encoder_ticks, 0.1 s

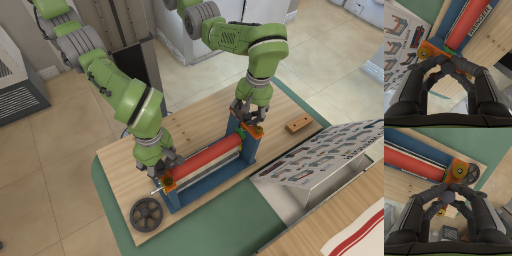R joints -7 9 77 22 127 138 -160, 577 -136 231, 0 0 -100, 41 -91 0, 2, tips 19 -8 146, 18 10 147, -18 8 146, -18 -8 146. L joints -4 10 63 43 113 156 148, 574 163 233, 0 0 -100, -85 -52 0, 8, tips 18 12 147, 18 -12 147, -18 -12 147, -18 13 147. Torso joints 837. Base. Camera 851 -181 800, -48 26 -83, 51 86 -3
1966,2148,2928,2301,3494,3623,232,2,19,-8,146,18,10,147,-18,8,146,-18,-8,146,2001,2166,2764,2536,3330,3825,3735,8,18,12,147,18,-12,147,-18,-12,147,-18,13,147,837,0,0,2048

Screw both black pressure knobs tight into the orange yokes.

1966,2150,2935,2291,3497,3619,234,1,19,-9,147,18,8,146,-18,9,146,-18,-7,146,2001,2169,2755,2543,3327,3828,3736,0,18,-5,139,18,13,134,-18,13,134,-18,-12,134,835,0,0,2048
